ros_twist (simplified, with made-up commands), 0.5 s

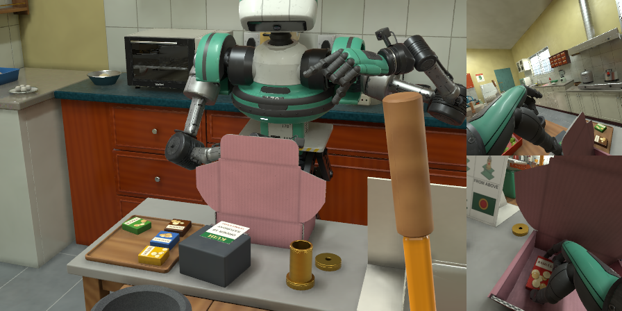R 474 131 26, 0 42 -91, 100 0 0, 48, tips 15 3 124, 15 88 126, 6 45 63, -10 43 56, -22 42 51. L 518 215 389, 18 -70 -69, -67 43 -61, 72, tips 15 12 123, 15 -106 124, 6 -43 74, -10 -40 66, -21 -39 60. Base. Camera 1754 433 655, -90 -31 -32, -32 95 -1

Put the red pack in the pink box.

right_twist: {linear: {x: 0.000, y: 0.000, z: 0.000}, angular: {x: 0.00, y: 0.00, z: 0.00}}
right_gripper: {position: 0.034}
right_thumb: {thumb_x: -0.002, thumb_y: -0.022, thumb_z: 0.000}
right_index: {index_x: 0.000, index_y: 0.021, index_z: 0.000}
right_middle: {middle_x: 0.000, middle_y: 0.000, middle_z: 0.000}
right_ring: {ring_x: 0.000, ring_y: 0.000, ring_z: 0.000}
right_little: {little_x: 0.000, little_y: 0.000, little_z: 0.000}
left_twist: {linear: {x: 0.005, y: -0.003, z: 0.007}, angular: {x: -0.05, y: -0.22, z: -0.27}}
left_gripper: {position: 0.059}
left_thumb: {thumb_x: 0.000, thumb_y: -0.019, thumb_z: 0.003}
left_index: {index_x: 0.000, index_y: 0.021, index_z: 0.002}
left_middle: {middle_x: 0.000, middle_y: 0.000, middle_z: 0.000}
left_ring: {ring_x: 0.000, ring_y: 0.000, ring_z: 0.000}
left_little: {little_x: 0.000, little_y: 0.000, little_z: 0.000}
cmd_vel: {linear: {x: 0.000, y: 0.000}, angular: {z: 0.000}}
